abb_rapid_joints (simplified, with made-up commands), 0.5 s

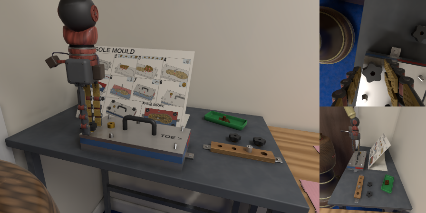R joints -4 3 42 108 0 26 85, 457 34 81, 1 0 -100, 99 17 1, 44. Torso joints 246. Camera 17 -252 320, 92 19 -35, 21 -98 3
MoveAbsJ [-4.4,3.2,41.5,108.5,0.3,26.3,84.7], v10, fine, tool0;
g_MoveTo 44.1;
Set_torso [246.0];

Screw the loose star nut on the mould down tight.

MoveAbsJ [-4.4,3.3,41.4,108.5,-0.4,26.4,23.5], v10, fine, tool0;
